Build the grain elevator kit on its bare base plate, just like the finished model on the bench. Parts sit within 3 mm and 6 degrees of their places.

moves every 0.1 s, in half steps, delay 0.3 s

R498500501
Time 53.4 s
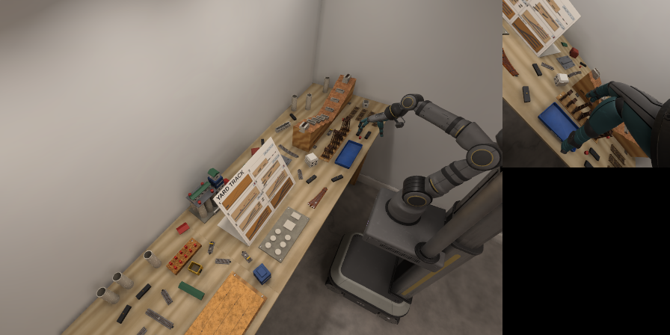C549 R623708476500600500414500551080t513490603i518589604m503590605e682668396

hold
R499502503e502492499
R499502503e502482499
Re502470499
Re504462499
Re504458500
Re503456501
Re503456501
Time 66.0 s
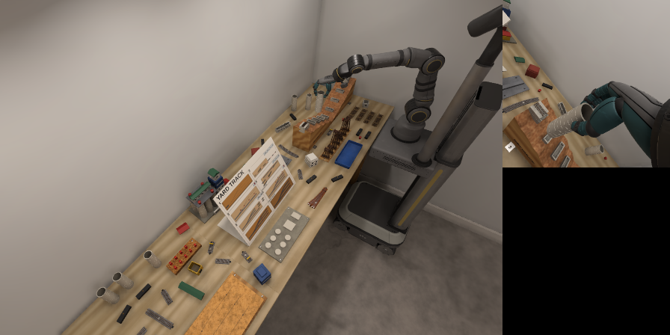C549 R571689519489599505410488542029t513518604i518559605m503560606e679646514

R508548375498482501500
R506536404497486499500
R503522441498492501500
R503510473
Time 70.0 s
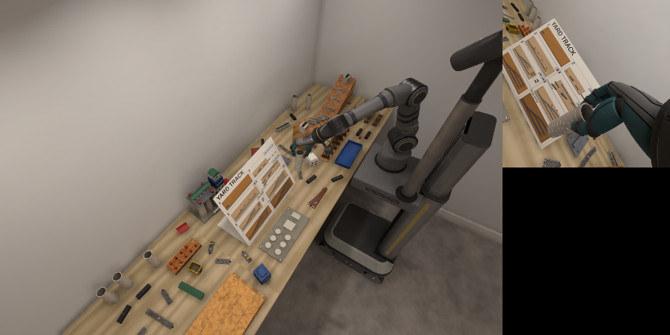C549 R535701438488599503404488526029t513517604i518559605m504560605e639647462

R476550402500480500500
R471560383500478500500
R467566372499476498500
R466570365499474498500
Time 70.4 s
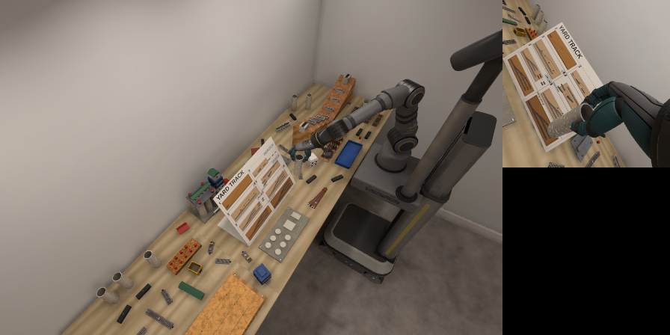C549 R533705430488599503403488521029t513517604i518559605m504560605e633649460

R468572363500474500500
R468570363500472500500
R468570365500472500500
R468572369498474501500
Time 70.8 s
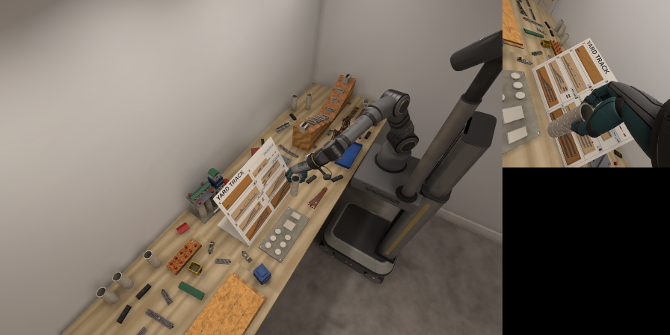C549 R528717407489599502401489506029t513517604i518559605m504560605e618658453

R471572378498476501500
R480568413498482501500
R489558455
R495536487
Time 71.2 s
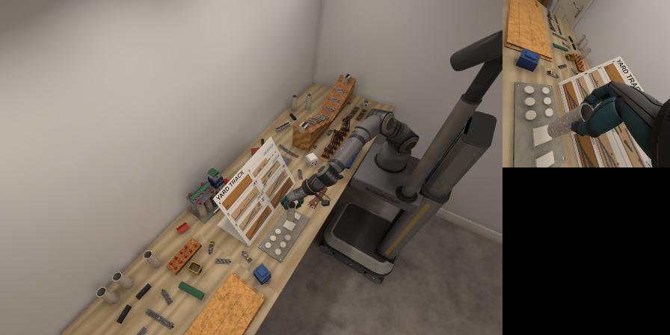C549 R522730383489599500401489491029t513517604i518559605m504560605e607673441

hold
R499504503
hold
hold
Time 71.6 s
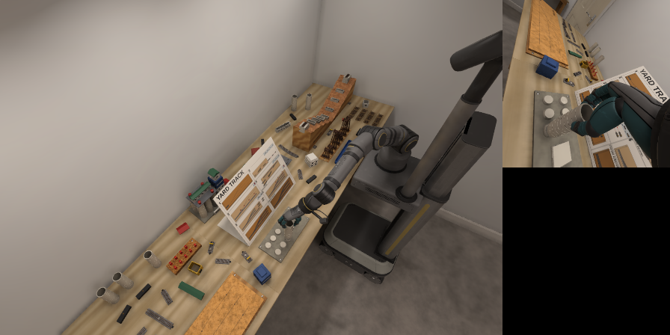C549 R520739374489599499402489485029t513517604i518559605m504560605e605680437

R499508503
R498516501499500498500
R498522501
R499520503
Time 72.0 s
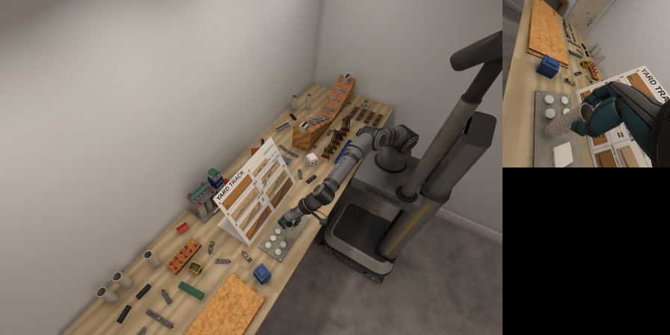C549 R520739374489599499402489485029t513517604i518559605m504560605e605680437

R501518502
R501518502
R501514502
hold
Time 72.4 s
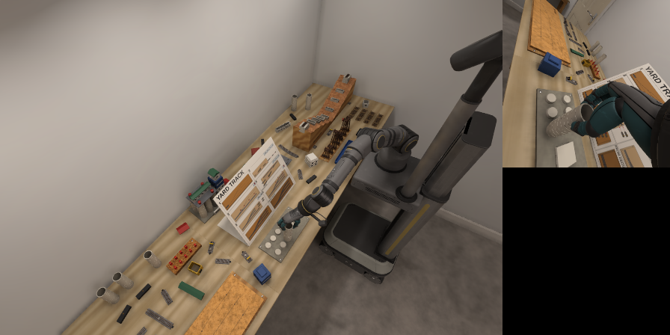C549 R519743374490599499402490485029t513517604i518559605m504560605e604682436

hold
Rt501508498i500495499m500497499
Rt500503500i500498500m500499500
Rt500499500i500501500m500501500
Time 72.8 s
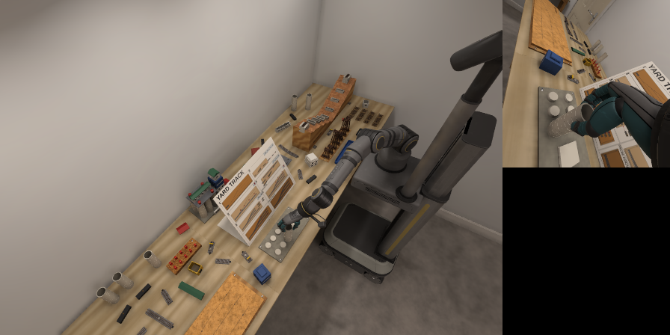C549 R519745374490599499402490485030t513516604i518559605m504560605e604682436

Rt500499500i500501500m500501500
Rt500498500i500502500m500502500
Rt500498500i500503500m500503500
Rt500495500i500506500m500506500
Rt500495500i500507500m500506500
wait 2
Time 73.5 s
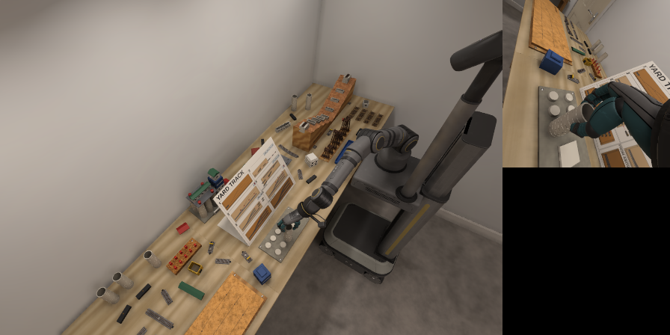C549 R519746374490599499402490485035t513514605i518562605m504563605e604682436

R501498502
Ri500501500
R501494502m499501500
R501476504
R500454513498502501500t500499500i500502500m500502500
R506434549496512500500
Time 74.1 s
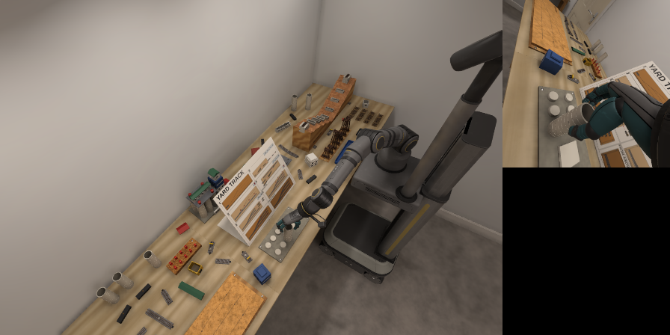C549 R519745374490599499402490485045t513510605i518568605m504568605e604682436

R511424592493524498500
R515422631491536499500
R519424647489540500500
R519430653487542500500
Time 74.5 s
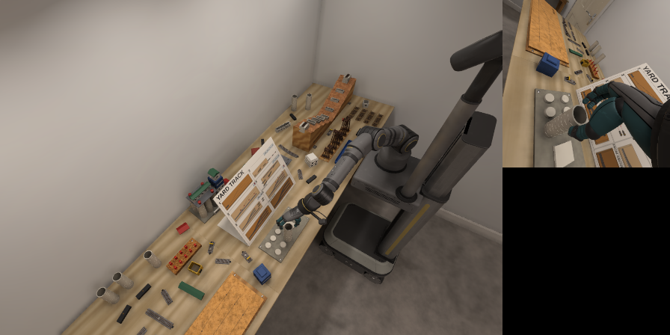C549 R520738378490599498401490488048t513509605i518570605m504570605e606674440

R521434657490540502500e562430568
R521444659490540502500
R521454663490538502500
R522466665490536502500
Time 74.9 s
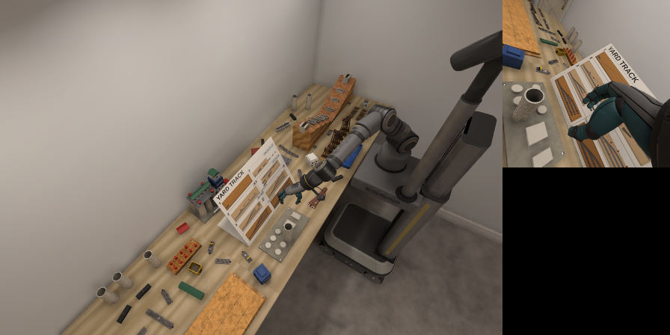C549 R523725403488599493401489512048t513509605i518570605m504570605e617659452

R522476667493534503500
R522486667493532503500
R522494667494530502500
R522498667494528502500
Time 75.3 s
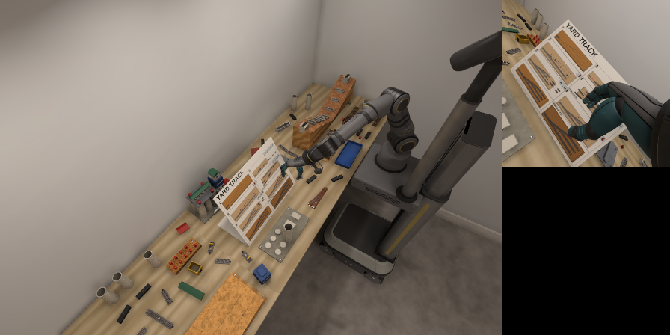C549 R526717430485598490407489534048t513509605i518570605m504570605e629651461

R522500665494528502500
R522500667493528505500
R522500667493528505500
R522500667493528505500
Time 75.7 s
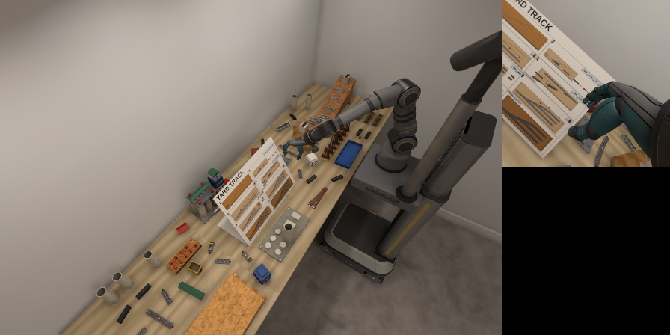C549 R530716459481598489414489551048t513509605i518570605m504570605e637648466

R522498665495528504500
R522500665496528506500
R522500667496528506500
R522500665496528506500
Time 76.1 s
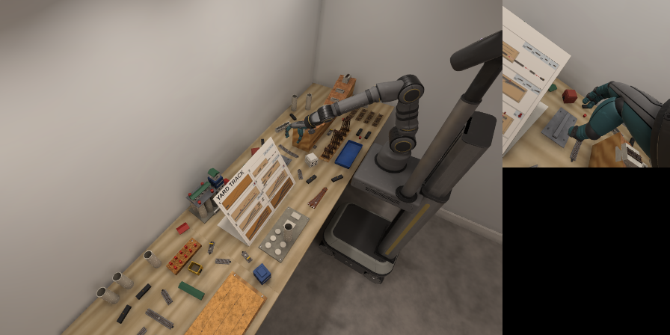C549 R534716487477597489424489565048t513509605i518570605m504570605e639647469

R522500667496528506500
R522500665496528506500
R522500667496528508500
R522500665496528508500
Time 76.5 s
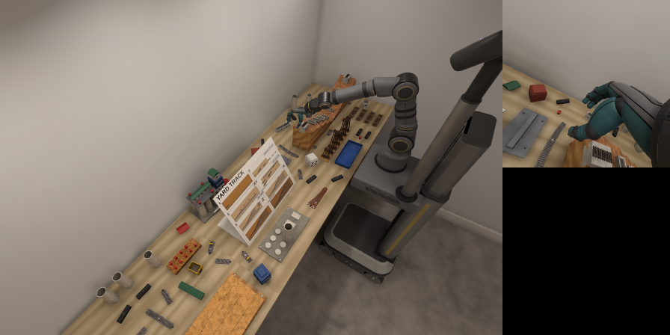C549 R537716516472595490437489577048t513509605i518570605m504570605e637649475

R523504664496530508500
R523510664496532508500
R523516662497534510500
R523524662497538510500
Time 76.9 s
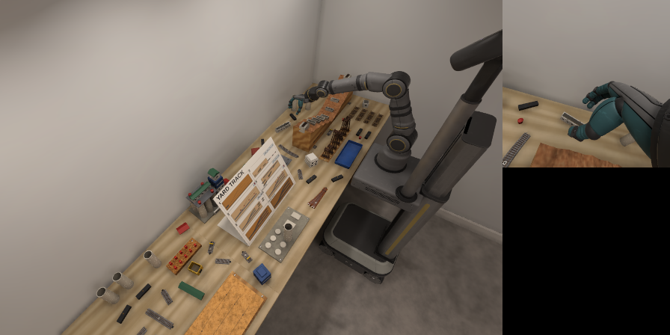C549 R541716545467594493451489586048t513509605i518570605m504570605e632653486

R521532659498540511500
R521538659498542511500
R520542655499542513500
R519542647500542513500
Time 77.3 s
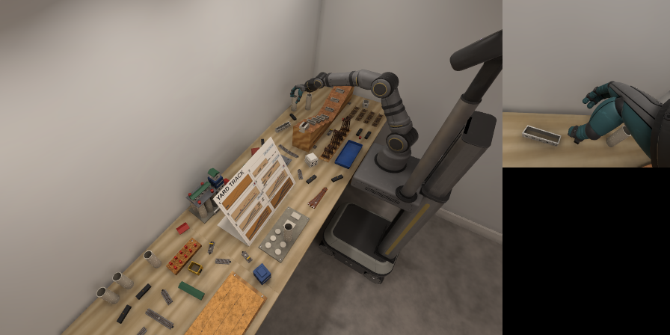C549 R545719573461592498470490595048t513509605i518570605m504570605e626662498

R517542637502540512500
R513544602501530508500
R506550562502518506500
R502540527
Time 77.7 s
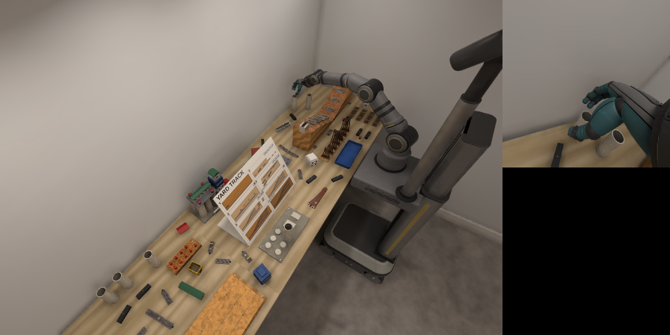C549 R549726600455589507495490599048t513509605i518570605m504570605e619681510

R501522508503504501500
R501506502
R500500500
hold
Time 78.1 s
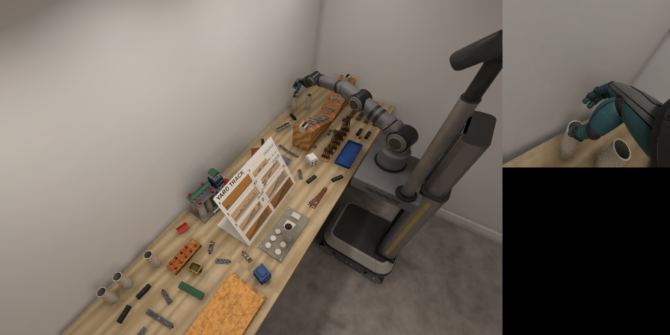C549 R550734611454588512506490599048t513509605i518570605m504570605e617693515

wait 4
R499498498
hold
hold
hold
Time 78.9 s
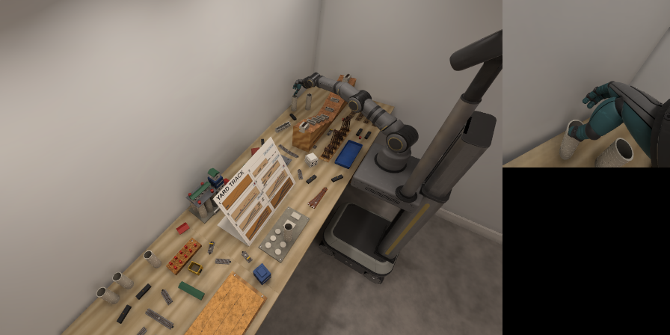C549 R550735611454588513507489599048t513509605i518570605m504570605e617693515

R501512497
R502526495
R504546492
R502556493t500503500i500497500m500497500
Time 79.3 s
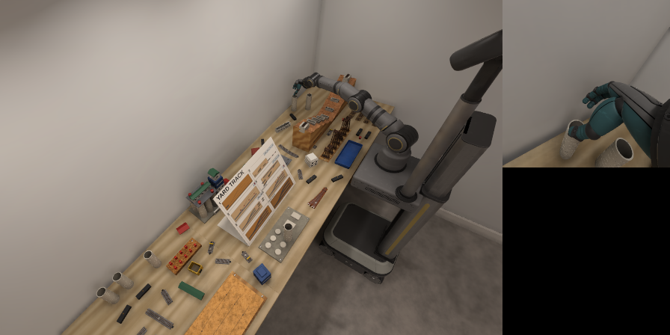C549 R550735611454588513507489599048t513509605i518570605m504570605e617692515

R503556497t500505500i500495500m500495500
R502544499t500505500i500495500
R503526501t500505500i500495500m500495500
Rt500504500i500495500m500495500
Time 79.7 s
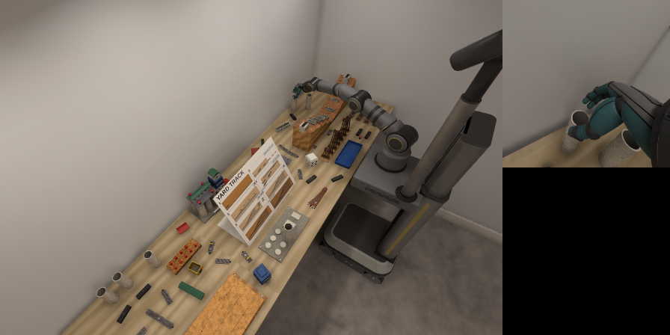C549 R550744610454588513507489599044t513511605i518568605m504568605e616693514

Rt500504500i500495500m500495500
Rt500504500i500495500m500495500
Rt500504500i500495500m500495500
Rt500501500i500499500m499500500
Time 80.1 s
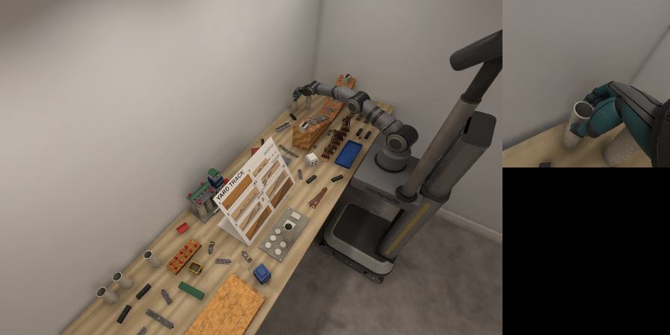C549 R550747610454588513507489599033t513516605i518562605m504562605e616694514

Rt500506499i500498499m500500499
R500496500t500510498i500496499m500498499
R500482500t500512498i499494499m500497499
R500466500t500510498m500496499
R500452500t501511498i499492499m500495499
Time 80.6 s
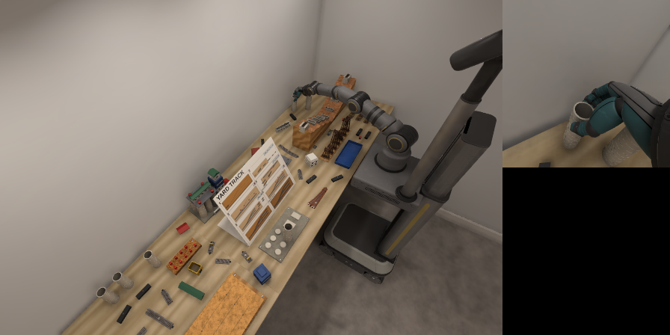C549 R550747610454588513507489599030t513517605i518560605m504561605e616694514

R500450500
R500464500
hold
hold
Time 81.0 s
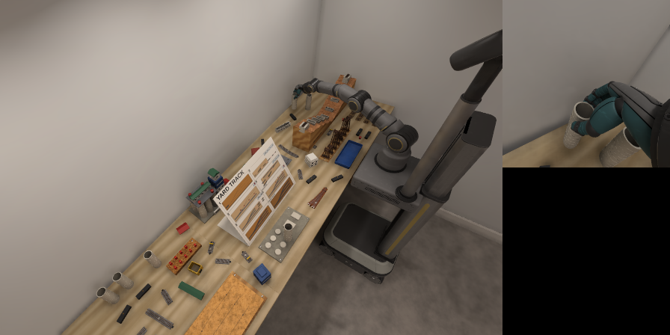C549 R550740610454588513507489599029t513518605i517560605m503560605e616691514

hold
R499482485500496500500
R496464465500492500500
R491434435500484500500
R488414412498480501500
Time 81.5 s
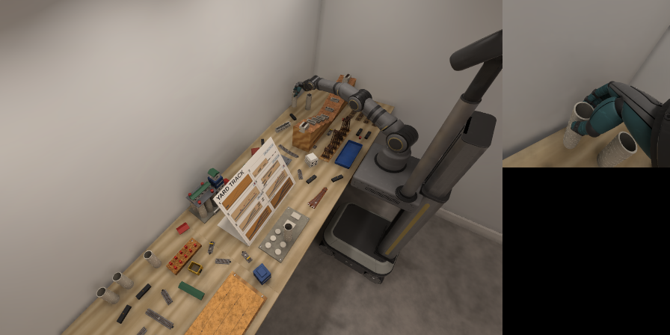C549 R550738610454588513507489599029t513518605i517560606m503560605e617690514

R486396394498476501500e543388443
R485388386498474501500e550398440
R483384382500472500500e552410440
R483386380499472498500
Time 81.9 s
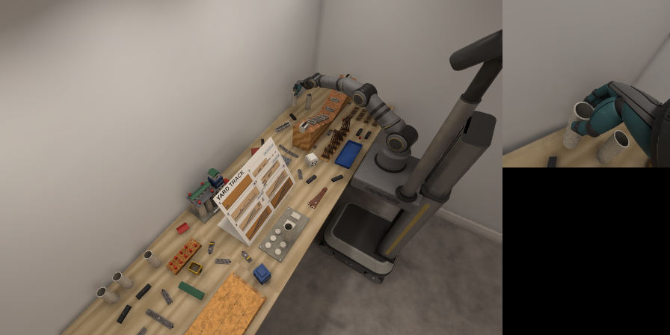C549 R548727599452587509498489599029t513518605i517560606m503560605e621673506

R482390379499472498500
R481398375499472498500
R475412366500472500500
R470430357498472501500
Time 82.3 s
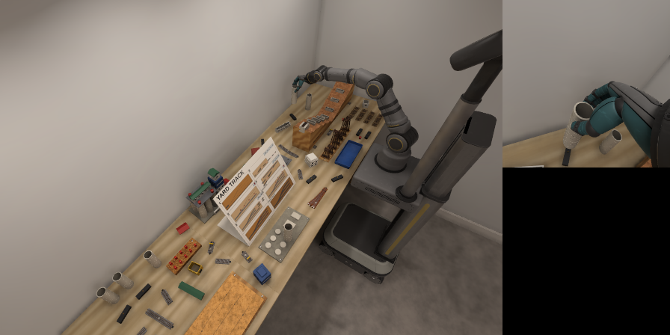C549 R545708578452588501482489598029t513518605i517560606m503560605e629658495

R464454349497474499500
R463474345497476499500
R462488343499476498500
R460494342500476500500
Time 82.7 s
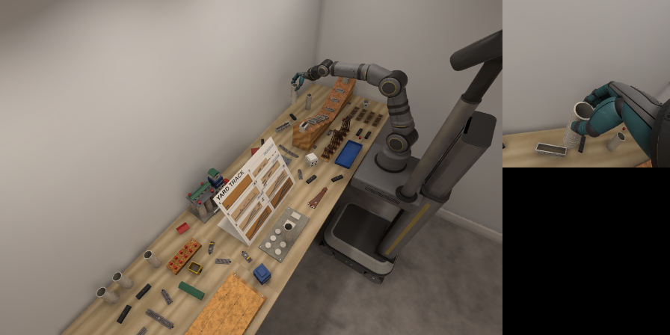C549 R541693554452587493467489594029t513518605i517560606m503560605e636651483

R460498342500476500500
R460498342498478501500
R462500343498478501500
R464498343499478498500
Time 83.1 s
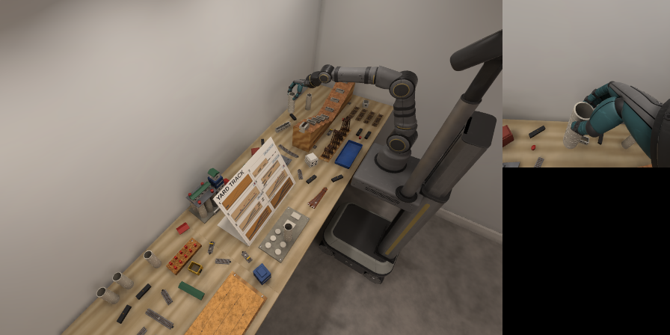C549 R534691527454588487454489588029t513518605i517560606m503560605e640648474

R468498341500476500500t500511498i500493498
R472498340500476500500
R478500339500476500500
R484498339500478500500
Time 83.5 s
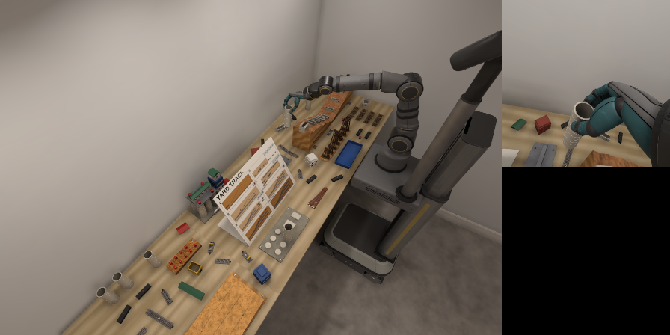C549 R527691499456588481442489581029t513518605i517560606m503560605e641647469

R489498340500478500500
R491498339498478501500
R493498340497476499500
R493500338497476499500
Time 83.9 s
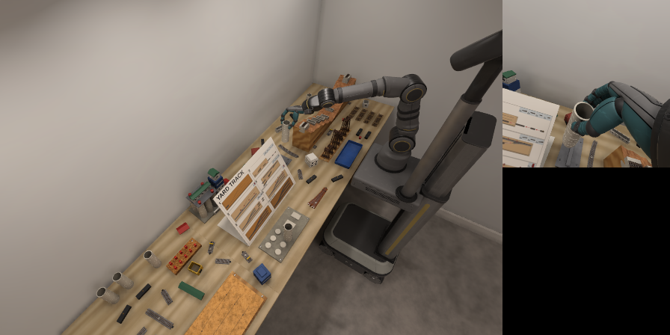C549 R524691470459588475432489572029t513518605i518559605m503560605e640647466

R493500338500476500500
R491504339500476500500
R489510340500474500500
R487518340498474501500
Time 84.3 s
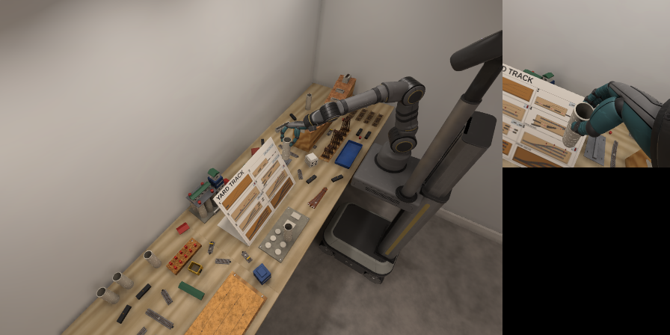C549 R522691441464588469422490562029t513518605i518559605m503560605e635648463

R484528344498470501500
R482536344498468501500
R479544348500466500500e423558454
R478550350500466500500
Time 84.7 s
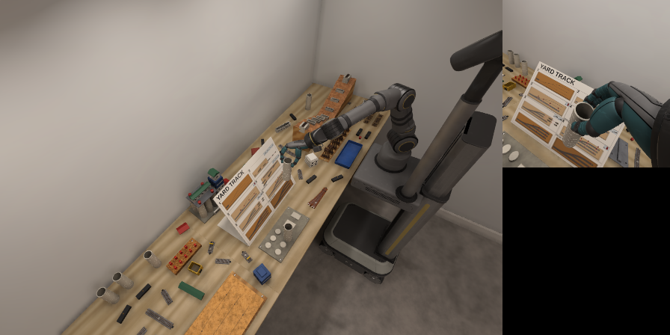C549 R520693413469588464414490550029t513518605i518559605m503560605e625653458

R476552351498466501500
R478558357498466501500
R481584387499474503500
R486616424499482503500
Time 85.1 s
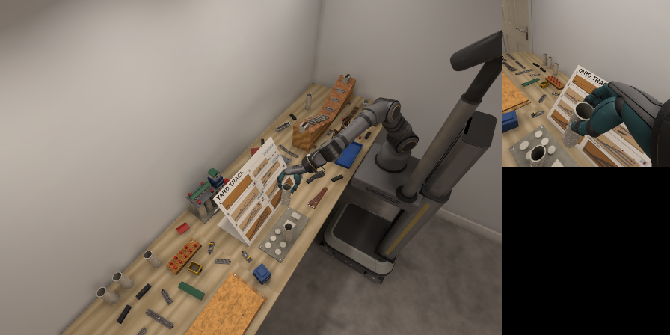C549 R517701385477588459406490531029t513518605i518559605m503560605e611665448

R493640464499490503500
R498646488
R500624500
R501590504
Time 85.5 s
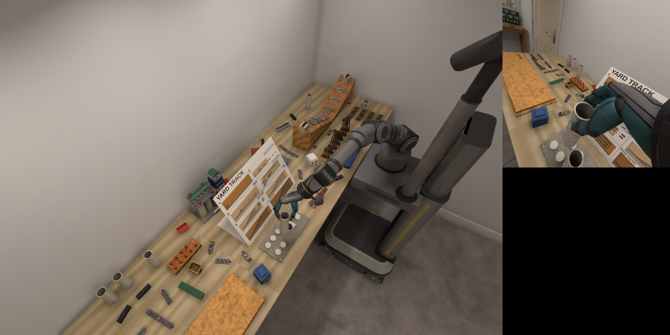C549 R514717366483588456402490517029t513518605i518559605m503560605e605678439

R501548502
R501520502
hold
hold
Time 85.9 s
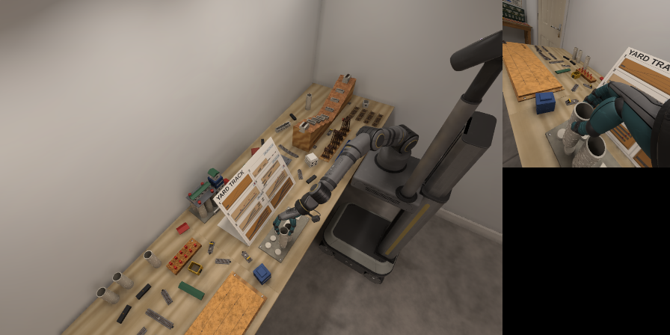C549 R514737365483588455402489516029t513518605i518559605m503560605e603682437

hold
hold
R501496504
R500496506
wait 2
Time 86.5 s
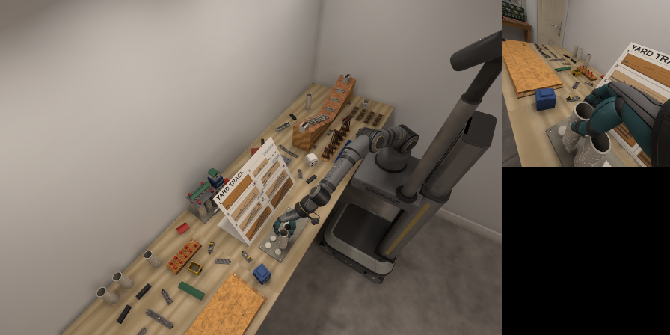C549 R514739365483588455402489516029t513518605i518559605m503560605e603682437

hold
hold
R502506506501500497500
R502512510502500495500
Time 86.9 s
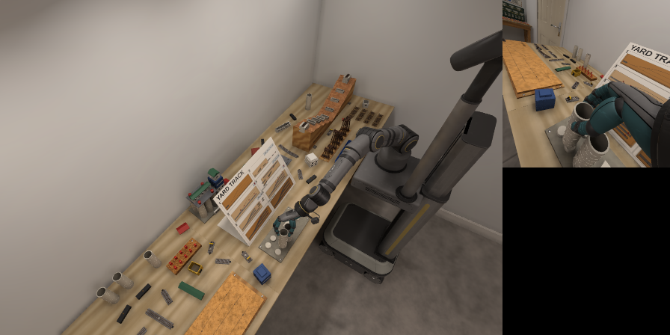C549 R514738366483588455402489516029t513518605i518559605m503560605e603682437

R502516510
R500514506
R500514504502500499500
R501516502
R501518502
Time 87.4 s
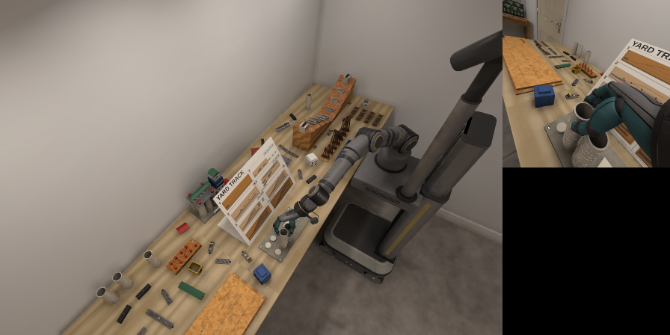C549 R514741367485589456402491516029t513518605i518559605m503560605e603682437

R501520502
hold
hold
hold
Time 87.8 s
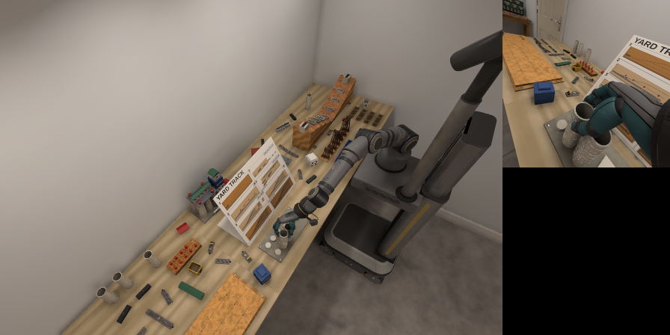C549 R514744367485589457402491516029t513518605i518559605m503560605e602684436

Rt501508498i500495499m500497499
Rt500503500i500498500m500499500
Rt500499500i500501500m500501500
Rt500499500m500502500
R501500502t500499500i500502500m500502500
Rt500498500i500502500m500503500
Rt500495500i500506500m500505500
Rt500494500i500507500m500506500
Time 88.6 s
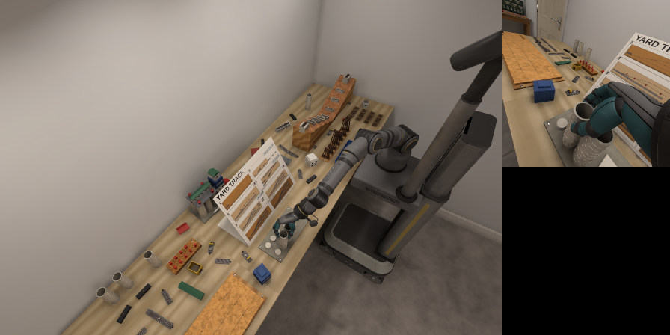C549 R514745367485589457402491516033t513516605i518561605m503561605e602684436

Ri500505500
Rt500498500
hold
hold
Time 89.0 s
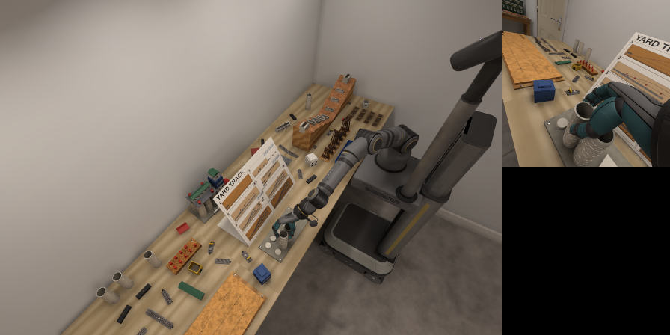C549 R514745367485589457402491516043t512511605i518567605m503567605e602684436

R501494502
R501476502
R502452506t500499500i500502500m500502500
R507422529502504499500e509456531
R516406560504508499500e521430550
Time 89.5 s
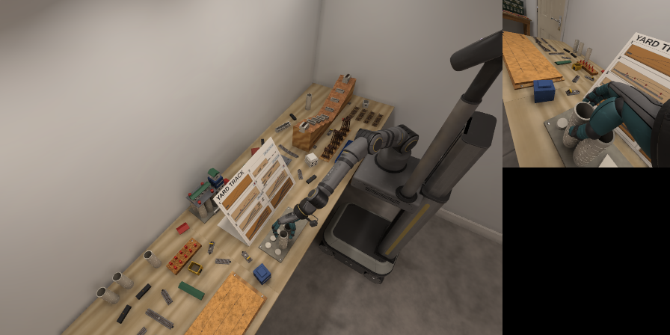C549 R514744367485589457402491516045t512510605i518568605m503568605e602684436

R525410602507514497500
R535426632509518496500
R537442650511520496500
R538450657511522494500
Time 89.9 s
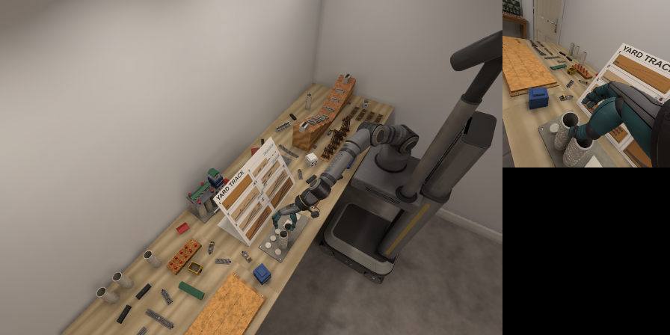C549 R516730375484590459402491520048t512509605i518570605m503570605e606673444

R537456659511522494500
R533460663509522495500
R530468664509520495500
R526476665508518493500
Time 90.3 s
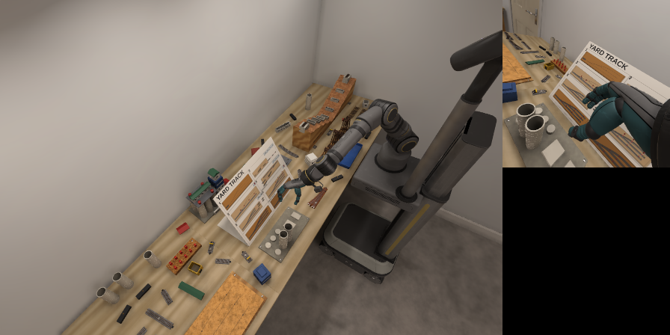C549 R522721401481592467405492531048t512509605i518570605m503570605e617658455

R522486667508516493500
R518492668506516493500
R515498670507516495500
R515498670507514495500
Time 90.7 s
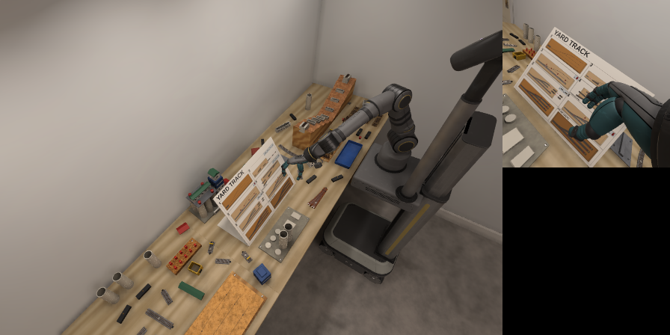C549 R527716429481594473409493541048t512509605i518570605m503570605e629651463

R514498668507514495500
R517498669506514493500
R518500668506514493500
R522500667506514493500
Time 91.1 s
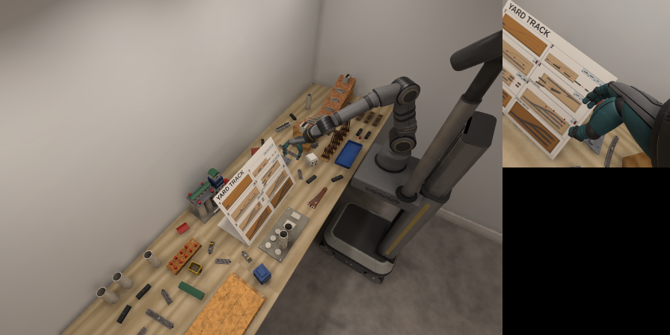C549 R529716459481596478413494549048t512509605i518570605m503570605e636648468

R530500664505514496500
R538498663505514496500
R548498661505516496500
R554498659506516493500
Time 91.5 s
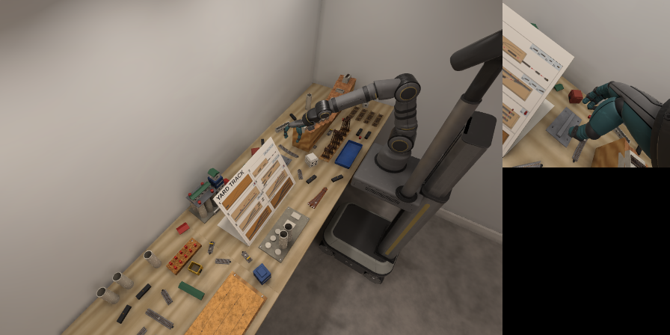C549 R533716487483597483417495556048t512509605i518570605m503570605e638648472

R559500657506514493500
R563500656506514493500
R565500655504514494500
R565500655504514494500
